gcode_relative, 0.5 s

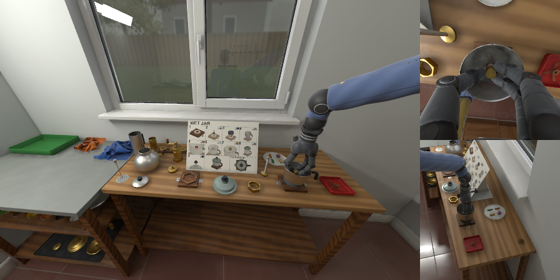R 600 -541 96, -1 0 -100, -19 -98 0, 14, tips 0 -20 176, 15 17 178, -15 17 178. Base. Camera 143 -23 577, 86 -15 -49, -17 -98 0

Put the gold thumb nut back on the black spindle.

G91 G1 X1.0 Y-1.8 Z0.0 A-0.5 B-0.2 C-52.1 S0.0
M100 (middle) 0.0 1.0 0.2
